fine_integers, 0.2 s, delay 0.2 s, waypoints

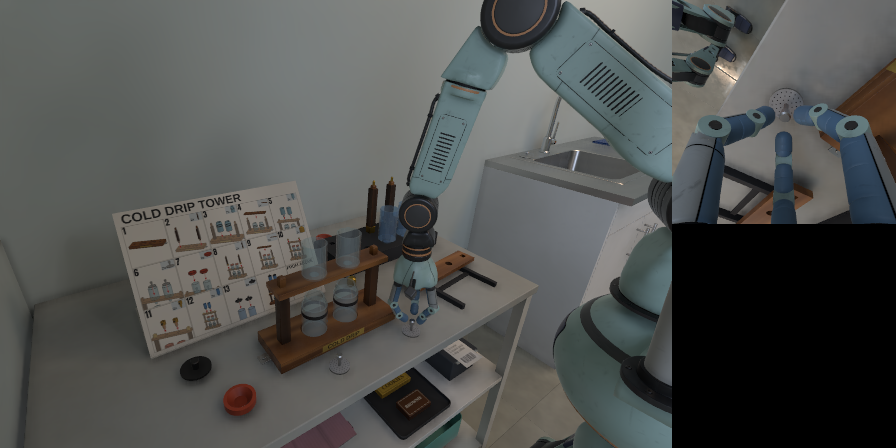R 325 185 48, -6 -4 -100, 99 14 -6, 22, tips 0 -18 147, 17 10 147, -17 9 147. Base. Camera -106 705 568, 74 -52 -42, -57 -82 3
32485,18457,4796,-20472,-23597,1054,2180,0,-1846,14685,1667,975,14664,-1654,921,14670,0,0,0

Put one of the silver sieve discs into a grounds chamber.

32485,18457,3496,-20370,-23701,1040,787,0,-1035,14686,1159,618,14660,-1050,538,14668,0,41,1
